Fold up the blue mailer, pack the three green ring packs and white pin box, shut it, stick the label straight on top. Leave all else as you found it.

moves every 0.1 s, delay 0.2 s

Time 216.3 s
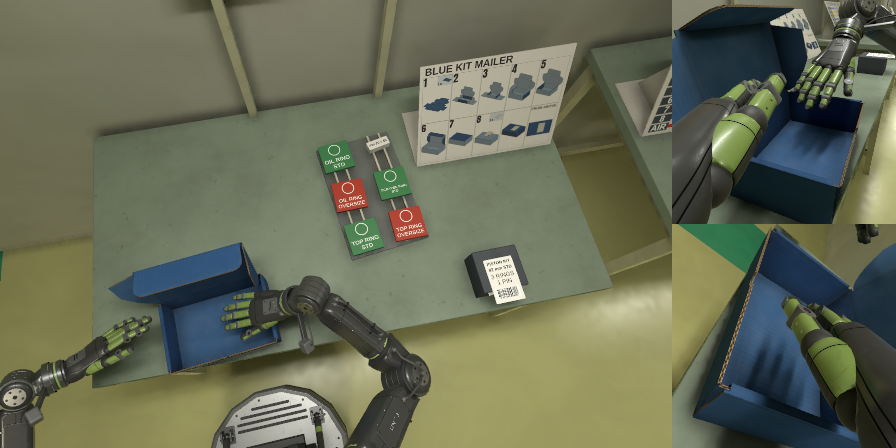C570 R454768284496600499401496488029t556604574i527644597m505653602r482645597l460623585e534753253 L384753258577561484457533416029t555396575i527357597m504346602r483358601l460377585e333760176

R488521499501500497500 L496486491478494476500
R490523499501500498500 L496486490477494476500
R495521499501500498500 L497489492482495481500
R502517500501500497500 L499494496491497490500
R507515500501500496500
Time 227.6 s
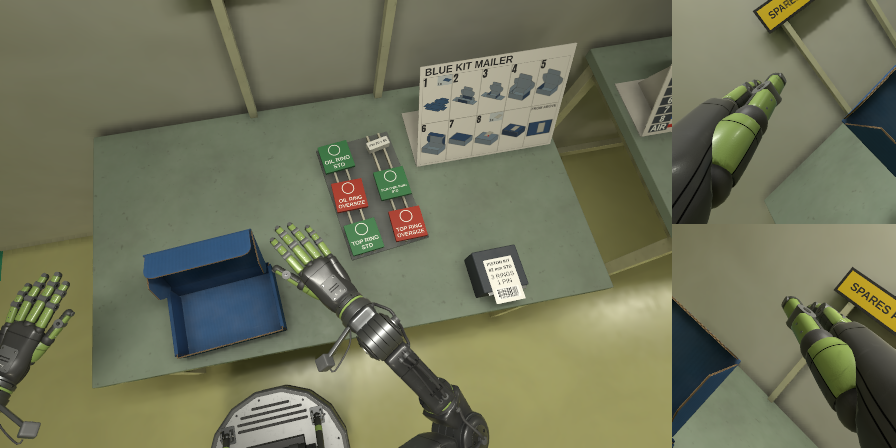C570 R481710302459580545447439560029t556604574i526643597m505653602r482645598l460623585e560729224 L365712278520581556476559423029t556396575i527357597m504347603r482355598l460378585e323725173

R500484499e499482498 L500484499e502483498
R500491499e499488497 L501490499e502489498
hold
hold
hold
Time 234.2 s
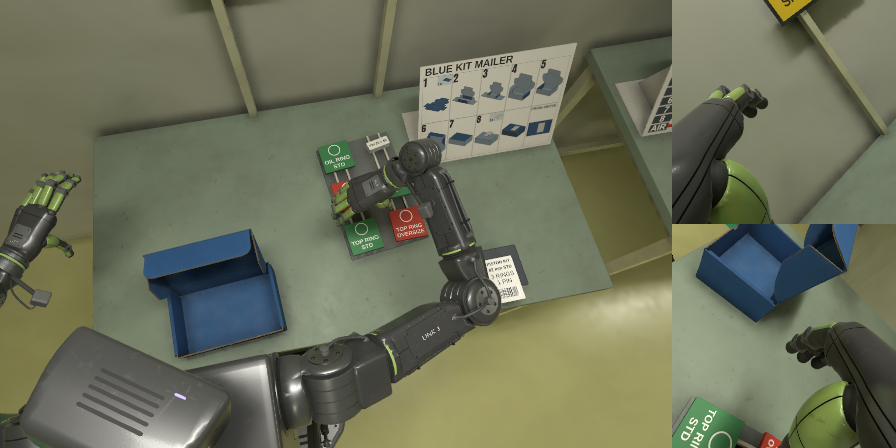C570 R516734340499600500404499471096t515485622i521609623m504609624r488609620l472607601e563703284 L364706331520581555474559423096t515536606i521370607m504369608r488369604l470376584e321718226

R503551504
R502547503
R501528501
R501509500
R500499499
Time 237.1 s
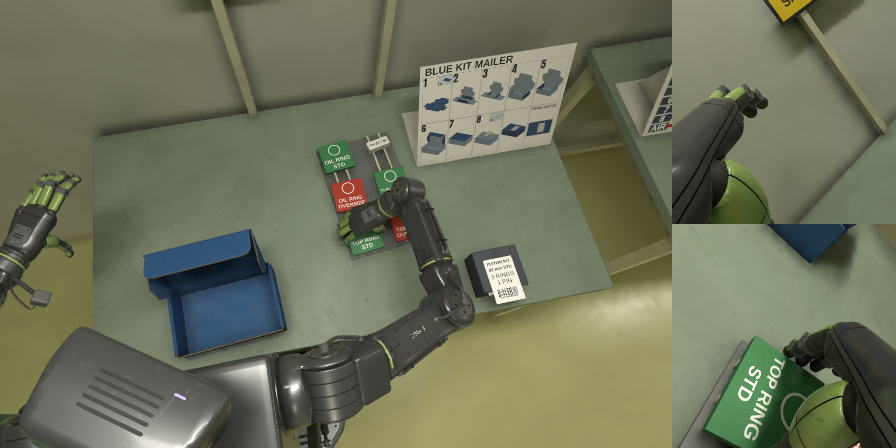C570 R518776343500600500404499471096t515491624i521603625m504602625r488604621l472602603e556718282 L364706331520581555474559423096t515536606i521370607m504369608r488369604l470376584e321718226

Rt500496499i500496500m500495500r500496500
Ri500495500m500495500r500496500l500504498
Rm500495500r500495500
Ri500496500m500495500r500495500
Ri500496500m500495500r500495500
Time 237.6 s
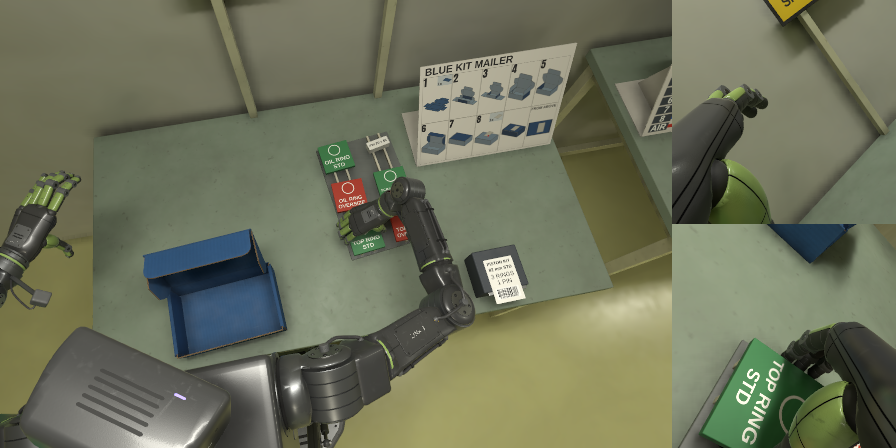C570 R518776343500600500404500471091t515487623i521593626m504594625r488595622l472607601e556718282 L364706331521581555474559423096t515536606i521370607m504369608r488369604l470376584e321718226

Ri500495500m500495500r500495500
Rm500501500r500495500
Rt500505502i500500501m500500501r500496500l500498501
Rt500512503i500498500m500498500r500499500
Rt500517504i500495500m500496499r500499500
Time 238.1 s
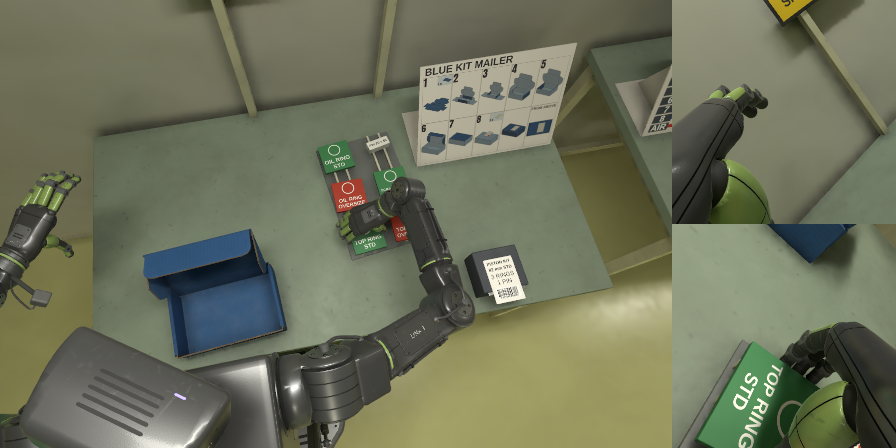C570 R518776343500600500404500471090t515485622i521590626m504591625r488589622l472606601e556718282 L364706331520581555474559423096t515536606i521370607m504369608r488369604l470376584e321718226

Ri500493500m500496499r500498500l500501499
R500493499t499513503i500492500m500495500r500497500l500502499
R500483499t498512503r500496500
R500469499
R500456499t499514503m500496500l500498501
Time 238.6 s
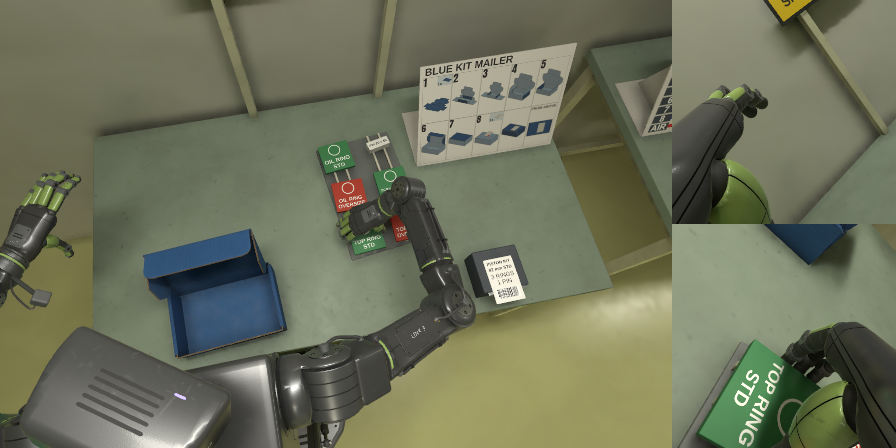C570 R518775343500600500404499471086t516489623i521590625m504590625r487590622l471606601e556718282 L364706331520581555474559423096t515536606i521370607m504369608r488369604l470376584e321718226

R499448499
R498446497
R497446496l500502499e509479503
R497446495
R496446495
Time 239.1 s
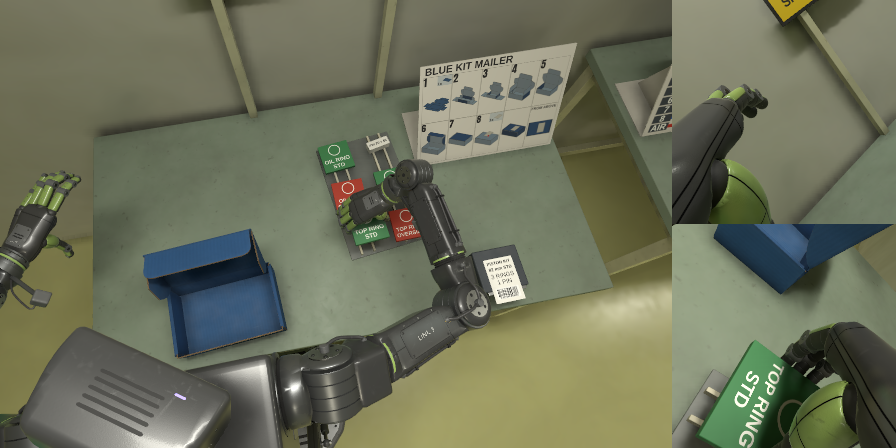C570 R517750342500600500404500471086t516489623i521590625m504590625r487589622l471605602e561710282 L364706331520581555474559423096t515536606i521370607m504369608r488369604l470376584e321718226

R495447495500501501500t499513503l501498501
R493448497500504503500
R488449499501509506500
R482456503503516510500l500501499
R476466506504522514500
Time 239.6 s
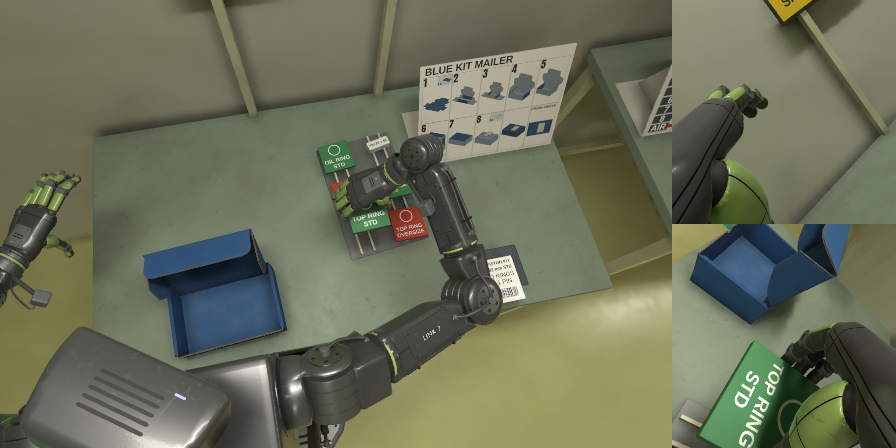C570 R514719340496600501403496477086t516488623i521590625m504590625r487589622l472605602e563699285 L364706331520581555474559423096t515536606i521370607m504369608r488369604l470376584e321718226

R474476508504525516500
R474484509505526516500
R474489510506527517500e512494474
R473493510506527517500
R473495510505527516500
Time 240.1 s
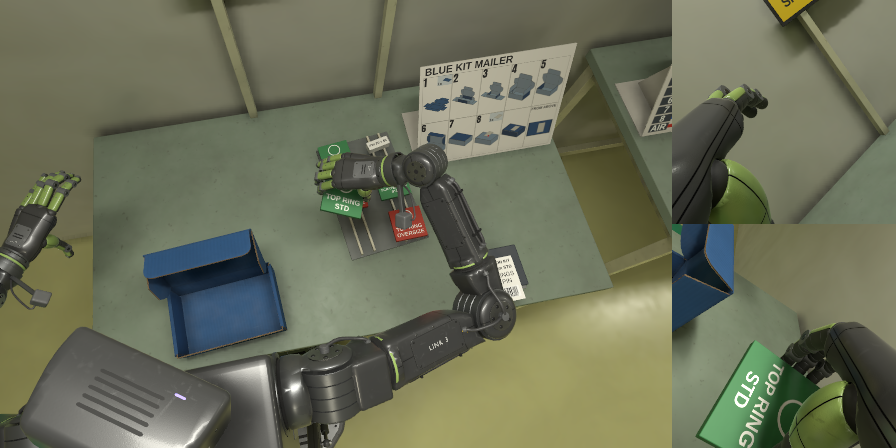C570 R499707345473595516407470520086t516488623i521590625m504590625r487589622l472606601e569697275 L364706331521581555474559423096t515536606i521370607m504369608r488369604l470376584e321718226

R473495510505527516500
R474494509506525515500
R476494506505521513500e499507497
R478495505505518512500e488536504
R484496504504513509500
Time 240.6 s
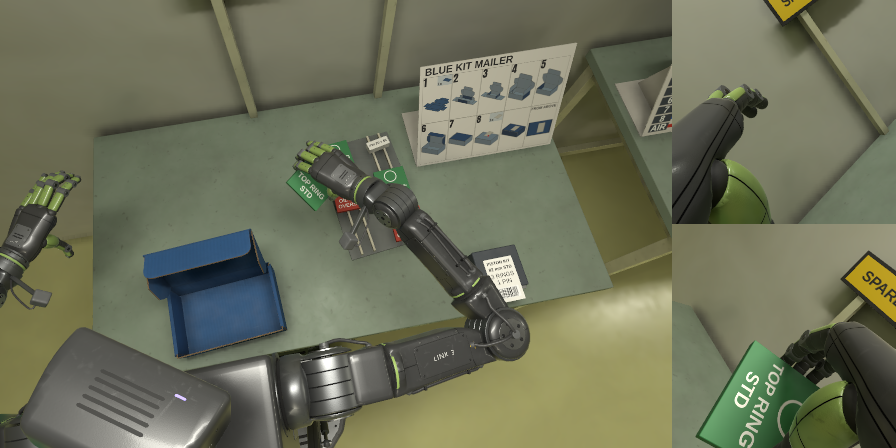C570 R485704351461583539437445555086t516489623i521590625m504590625r487589622l472606601e571697269 L364706331520581555474559423096t515536606i521370607m504369608r488369604l470376584e321718226

R492498502502506505500
Rt498512503r501497500l500501500
hold
R501499498
Rl500498501
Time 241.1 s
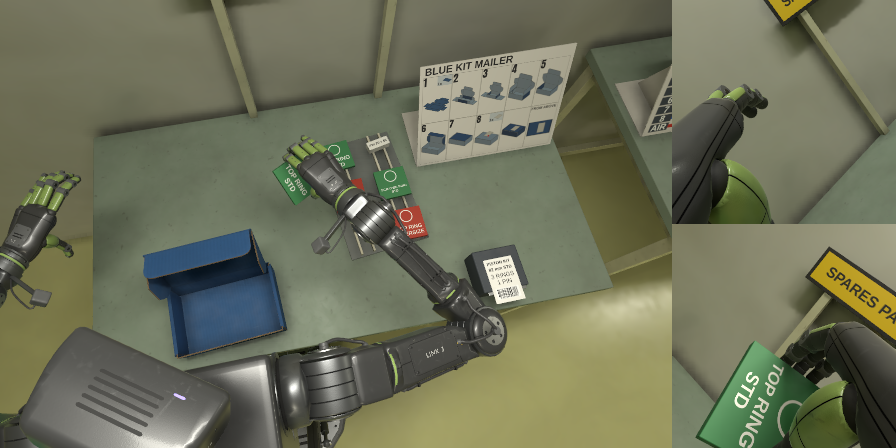C570 R480703353459578547449438559086t515488623i521589625m504589625r488589622l472607601e566708271 L364706331521581555474559423096t515536606i521370607m504369608r488369604l470376584e321718226

B499500500
B493500501
Rt500512503r500497500l500501499 B482499503
B470498505
B459498506
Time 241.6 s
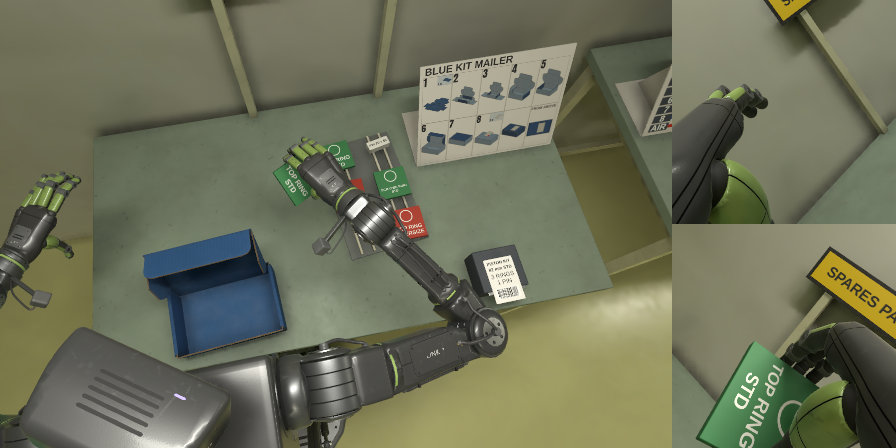C570 R480704351459579546448438559086t515488623i521589625m504590625r488589622l472605601e567708267 L364706329520581555475559423096t515536606i521370607m504369608r488369604l470376584e322718222

B449498507
B443497508
B440497509
B438497509
B439497509
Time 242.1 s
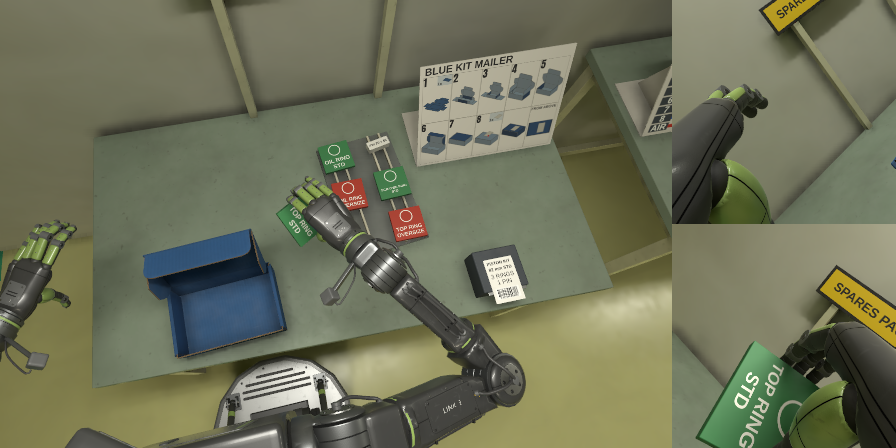C570 R484703323458578546447438557086t515488623i521589625m504589625r488589622l472606601e573708244 L369705298519581556477559423096t515536606i521370607m504369608r488369604l470376584e329718192

B443497508
B449497507
R500499500t501512503i499493501l500501500 B458497506
B467498505
B479499503
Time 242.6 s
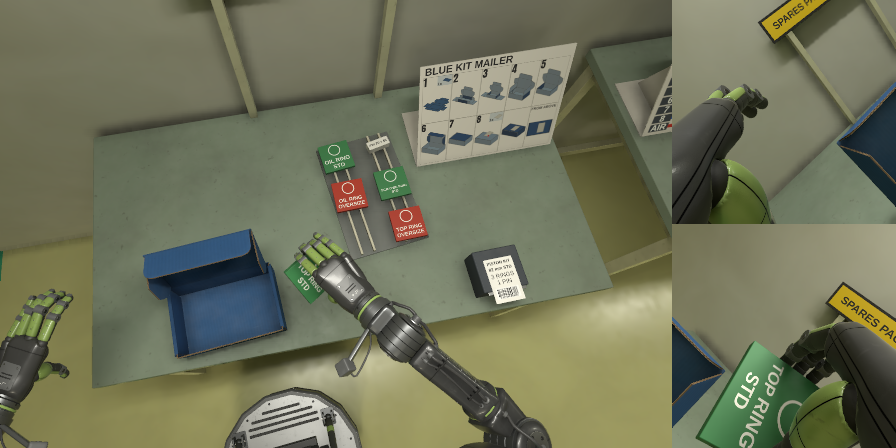C570 R489702296457578545445438556086t515488623i521589625m504589626r488589622l472607601e579708220 L374705267517580557479559422096t515536606i521370607m504369608r488369604l470376584e337718160

Rl500498501 B491500501
hold
hold
Rt499511503i500493500l500501499
hold
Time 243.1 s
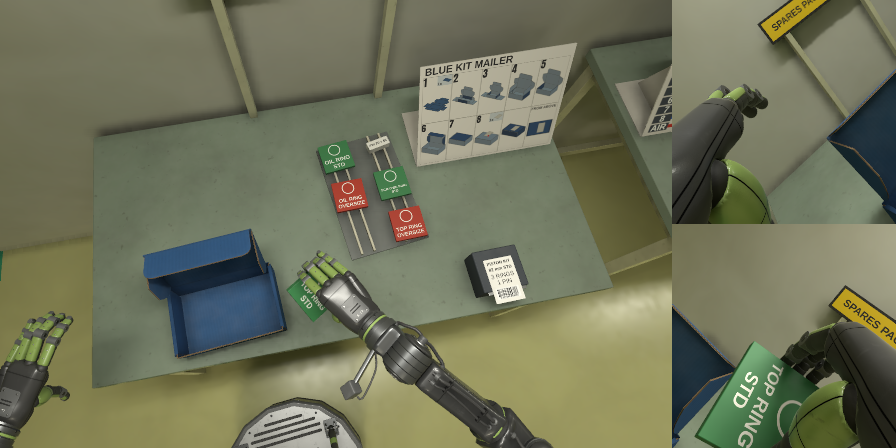C570 R489703292457579544445438556086t516488623i520589626m504589626r488589621l472605601e581708215 L375706262517581557480559422096t515536606i521370607m504369608r488369604l470376584e339718155

hold
hold
hold
hold
hold
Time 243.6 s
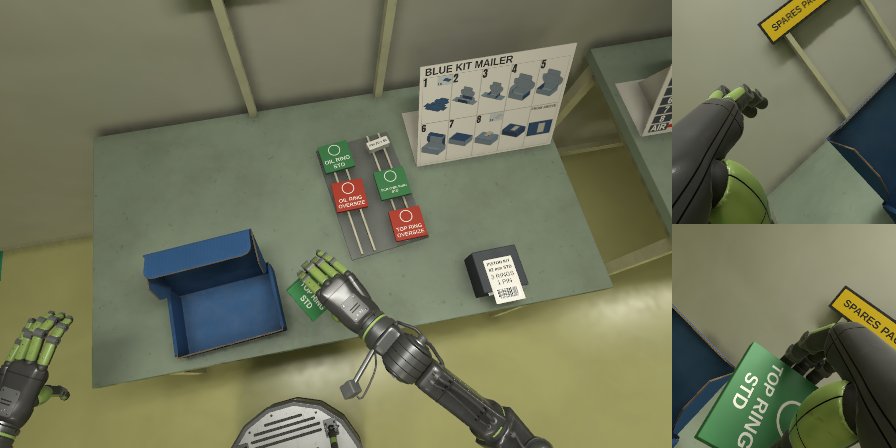C570 R490703291456578544445438556086t516487623i521589626m504589626r488588622l472606601e581708215 L375706262517581557479559422096t515536606i521370607m504369608r488369604l470376584e339718154

R482514496499506499500
R463528493498511499500
R454530493498514499500
R453530492498514498500
R455530492498514498500t498512503i500494500m500498500
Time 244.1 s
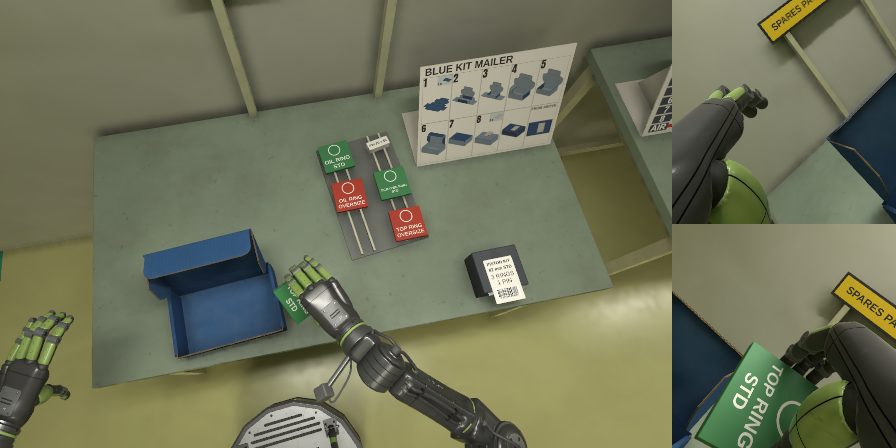C570 R478713290464580547452440565086t516487623i521589626m504589626r488588622l472606601e566726221 L375706262517581557479559422096t515536606i521370607m504369608r488369604l470376584e339718154

R456530492498514499500t498513503i500492500m500496500
R457531492498514499500
R457531493498514498500
R457531493498514498500e440519489
R459531495497513498500e456506501
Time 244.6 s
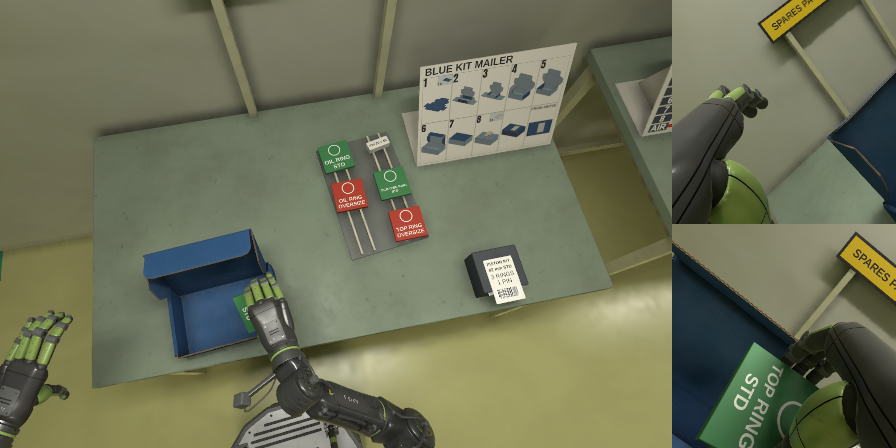C570 R454731287479583551470445578086t515488623i521588626m504589626r488588622l472606601e529748219 L375706262517581557480559422096t515536606i521370607m504369608r488369604l470376584e339718154

R472534507492508497500e479493520
R488538522486503496500t500514503i500493500r500497500e492489525
R497542527482500495500e497487526
R497542524482499496500e496487525
R498541518482500496500e492490518
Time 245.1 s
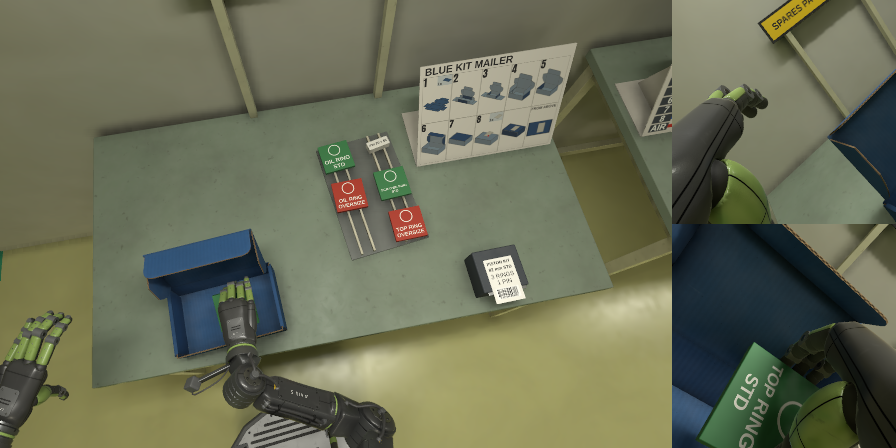C570 R440751293491593536477463590085t515488623i521589626m504589626r488588622l472606601e516746227 L375706262517581557480559422096t515536606i521370607m504369608r488369604l470376584e339718154

R499542512481500496500e488493511
R499543507482500496500e487495507
R500544504484500496500
R501532502490500498500
R502518500t501513503
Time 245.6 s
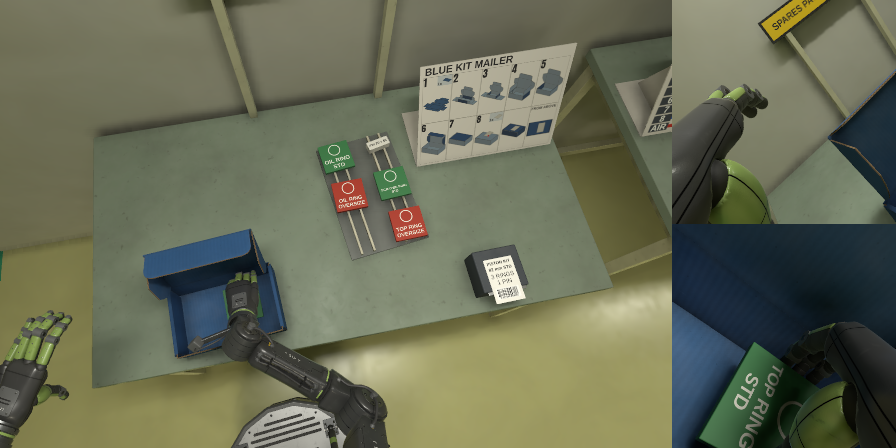C570 R439776298499600503475497597085t515488623i521589626m504589626r488588622l472606601e510743233 L375706262517581557480559422096t515536606i521370607m504369608r488369604l470376584e339718154

R501507499
hold
hold
hold
hold
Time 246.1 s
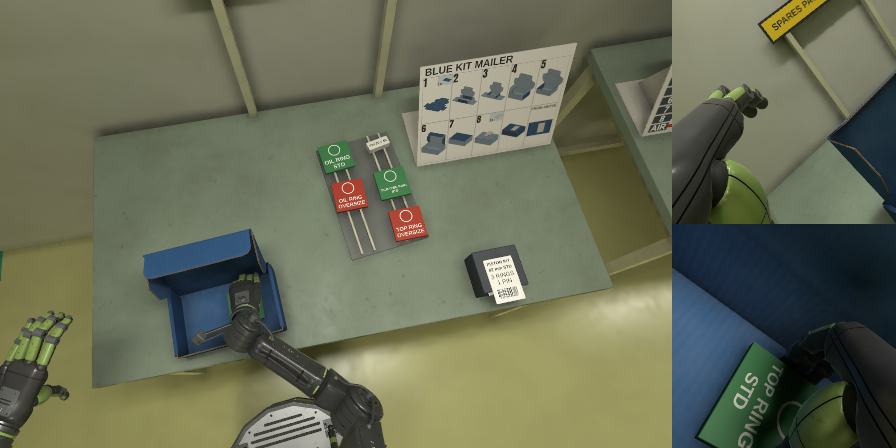C570 R439780298500600500476499597085t516488623i521589626m504589625r488588622l472606601e510743233 L375706262517581557480559422096t515536606i521370607m504369608r488369604l470376584e339718154

Re494504493
Re487508485
Re483510482
Rt498513503e481509482
Re486505486
R502501499
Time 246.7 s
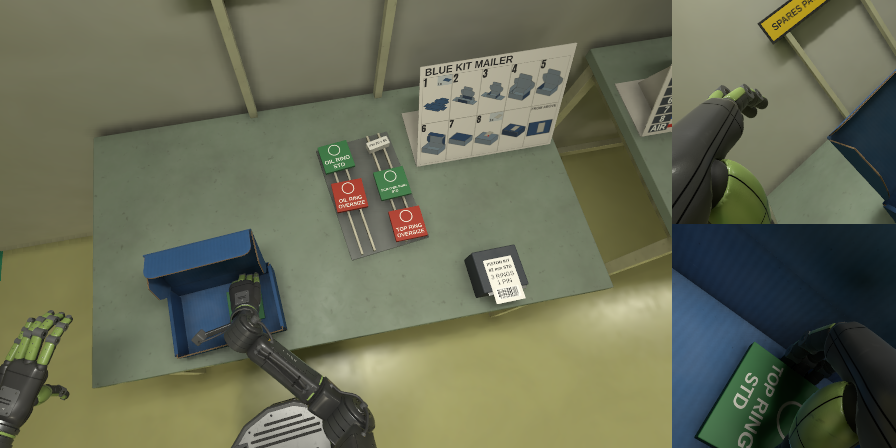C570 R439780298499600500476499597085t516488623i521589626m504589625r488588622l472606601e504747225 L375706262517581557480559422096t515536606i521370607m504369608r488369604l470376584e339718154

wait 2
Rm501497500
Rt500506502i500497500m500498500r500499500
R502501499499500499500t500499500i500501500m500501500r500501500
Rt500497498i500503500m500502500r500503500l500502498
Rt500497497i500504500m500505500r500505500l500505497
Rt500491495i500515499m500517500r500514500l500508494
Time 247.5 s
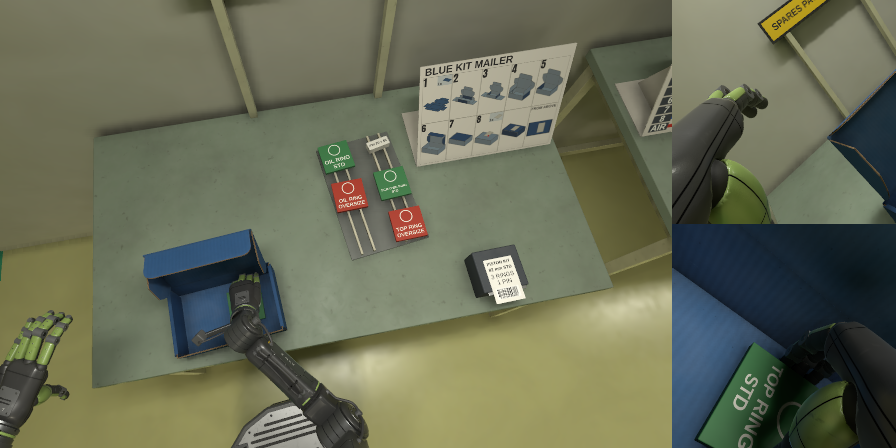C570 R439781298500600500475500597089t515485622i521589626m504589625r488589622l472606600e502747224 L375706262517581557480559422096t515536606i521370607m504369608r488369604l470376584e339718154

Rt500494497i500516498m500522499r500517499l500504497
Rt500498499i500512497m500522498
Rt500505503i500503499m500515498l500497503
R501499500500500500500t500507504m500507498l500496504
Rm500502499
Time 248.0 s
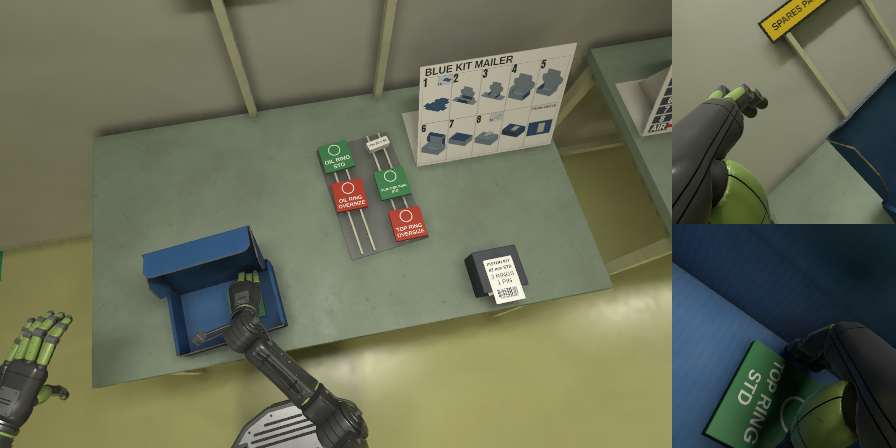C570 R439781298500600500475500597096t515479618i521605624m504613624r487607621l472612596e502747224 L375706262517581557480559422096t515536606i521370607m504369608r488369604l470376584e339718154

Rt500503502m500499500l500495503
Rm501497501l500497502
R502487499503500501500m500493502e505499504
R502470499506500502500m500493501e514497511
R502460497510500503500e522495515
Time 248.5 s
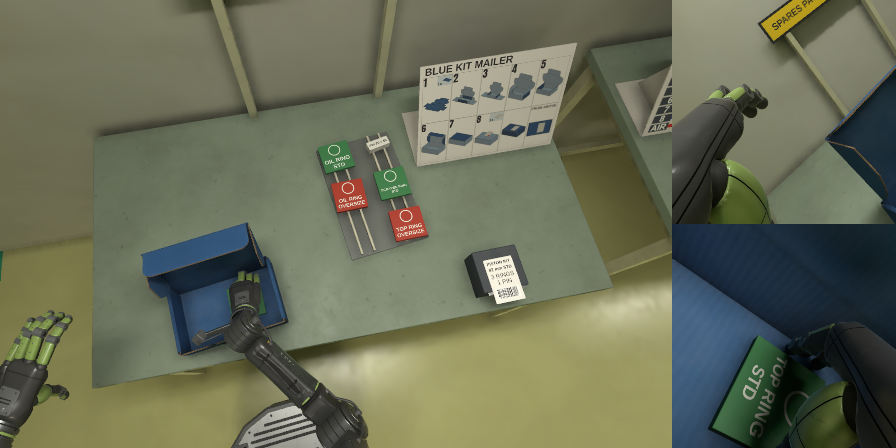C570 R439781298500600500475500597096t515486622i521607624m504614624r487608621l472606601e503747224 L375706262517581557480559422096t515536606i521370607m504369608r488369604l470376584e339718154

R502460494513500504500m500498500e523495511
R502463492515500504500e518499502
R502464492515500504500
R504462486515500504500
R507459478516500504500
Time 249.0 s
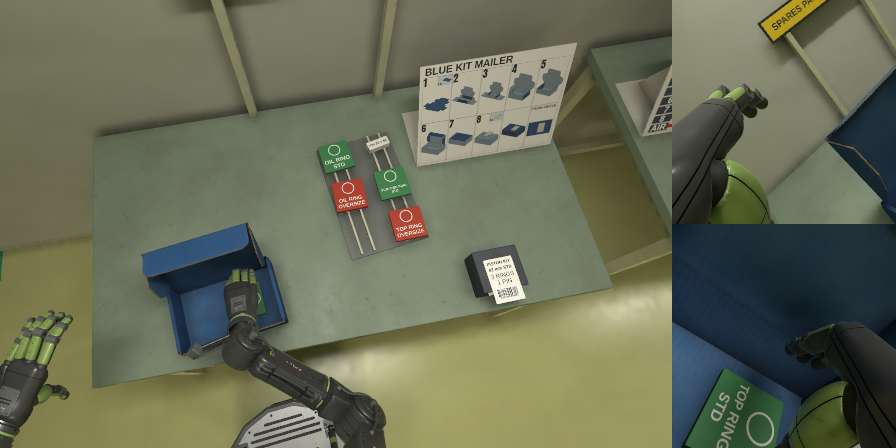C570 R440761297494597523476476594096t515486622i521607624m504608624r487608621l472606601e513746228 L375706262517581557479559422096t515536606i521370607m504369608r488369604l470376584e339718154

R512459474516499504500
R516459476515497504500
R525461486511494504500e533496500
R536465497506490503500
R542468504503488501500
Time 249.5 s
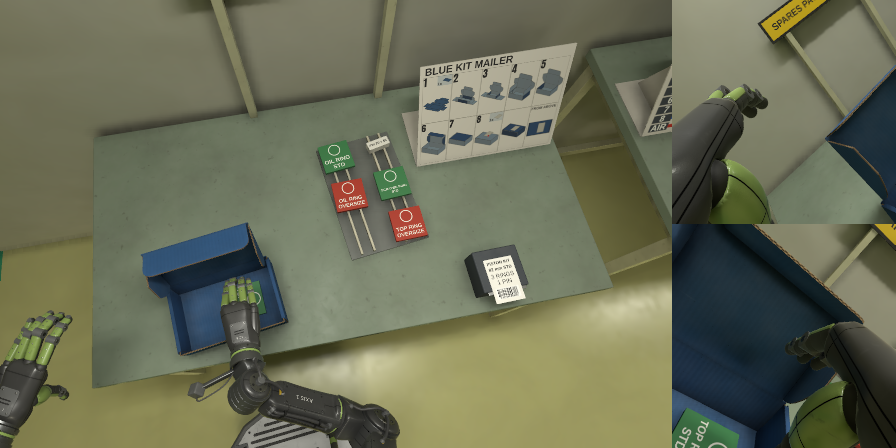C570 R445738286485586549476449582096t515486622i521607624m504608624r487608621l472606601e524748223 L375706262517581557480559422096t515536606i521370607m504369608r488369604l470376584e339718154

R543469505502487501500
R543469505502487502500
R543469504503487502500
R543469504503487502500
R543470505502486501500
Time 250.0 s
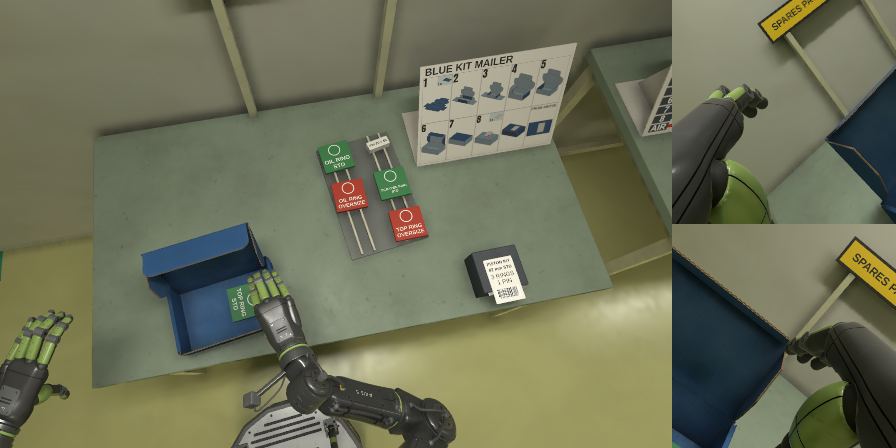C570 R466721288471582550460443572096t515486622i521607624m504608624r487608621l472606601e557732225 L375706262517581557480559422096t515536606i521370607m504369608r488369604l470376584e339718154

R542470505502487501500
R541471504501488502500
R532476503501490502500e534434478
R515486501e514467489
Re503493497
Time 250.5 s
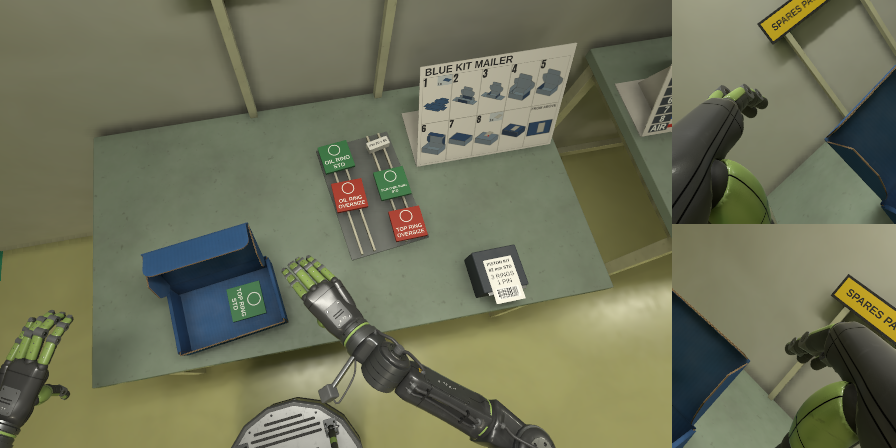C570 R486707291460580545447440559096t515486622i521607624m504608624r487608621l472606601e583702217 L375706262517581557479559422096t515536606i521370607m504369608r488369604l470376584e339718154

hold
hold
hold
hold
R501499498
